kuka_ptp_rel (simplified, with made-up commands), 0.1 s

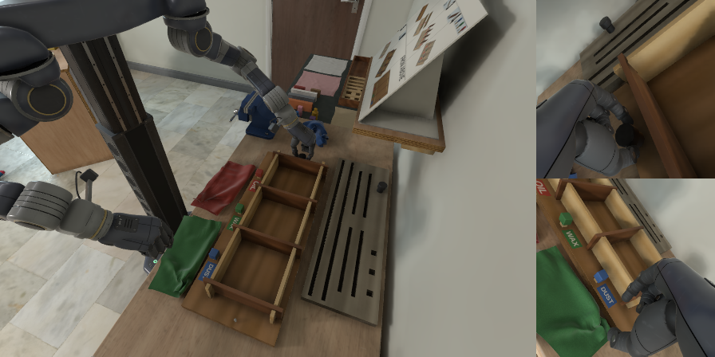R joints 88 78 -100 117 89 -49 -22, 393 -233 162, 4 4 -100, 67 74 5, 22, tips 15 21 124, 15 73 126, 6 43 74, -10 41 66, -22 39 59. L joints 93 54 -109 109 23 -60 50, 435 341 52, 1 0 -100, -95 -31 -1, 12, tips 12 -28 124, 19 -66 125, 7 -44 69, -9 -41 62, -22 -41 56. Torso joints 693. Base. Camera 774 -312 720, -41 54 -74, 79 62 1

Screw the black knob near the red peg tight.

R: GRIP(22.8)
L: GRIP(0.0)
L: SET_thumb({thumb_x -0.1, thumb_y -1.1, thumb_z 0.2})
L: SET_index({index_x 1.1, index_y 1.4, index_z 0.1})
